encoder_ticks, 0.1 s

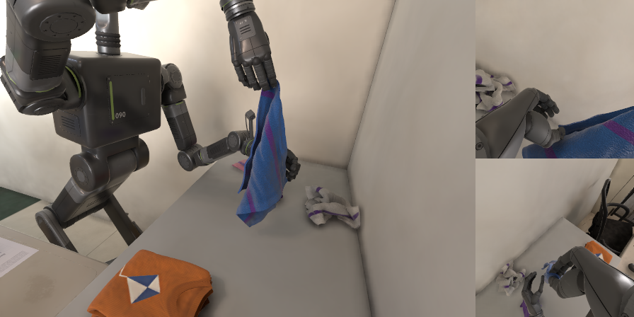R joints 127 19 -90 81 -81 91 -46, 517 -5 1243, 17 62 -77, 50 -72 -48, 0, tips 16 44 122, 21 57 125, 4 55 124, -12 52 122, -28 53 109. L joints 18 7 -13 112 19 -39 81, 566 70 1013, 51 -86 -9, -86 -51 0, 29, tips 16 -25 125, 21 -68 125, 4 -68 126, -13 -69 122, -27 -71 109. Torso joints 290. Base. Camera 715 -563 1304, -38 83 -40, 89 45 9
3490,2264,1020,2964,1128,3080,1527,0,16,44,122,21,57,125,4,55,124,-12,52,122,-28,53,109,2249,2129,1903,3321,2268,1604,2971,29,16,-25,125,21,-68,125,4,-68,126,-13,-69,122,-27,-71,109,290,0,0,2048

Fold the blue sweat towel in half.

3490,2264,1020,2964,1128,3081,1527,0,18,60,115,20,45,120,4,52,123,-12,52,122,-27,54,109,2261,2118,1884,3309,2237,1607,2993,29,15,-25,125,21,-69,125,4,-68,126,-13,-69,122,-27,-72,109,289,0,0,2048
